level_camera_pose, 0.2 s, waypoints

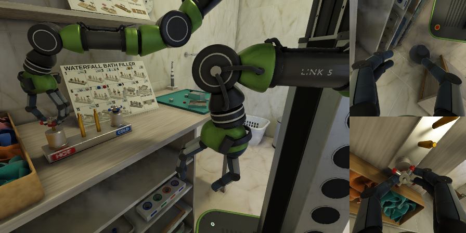R -384 189 482, 7 100 0, 100 -7 4, 26, tips 0 -24 144, 12 19 146, -12 20 146. L 50 262 296, -37 93 9, 90 38 -20, 60, tips 0 39 145, 12 -38 146, -12 -38 146. Base. Camera 314, -1 36 93, 100 2 0
R404547371507600500600493504026t500500500i500500500m500500500 L512565324463593509590538480060t500500500i500500500m500500500 B500500500

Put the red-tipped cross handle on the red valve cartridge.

R404548371507600501600493504012t500525490i500479491m500478491 Li500499500m500499500
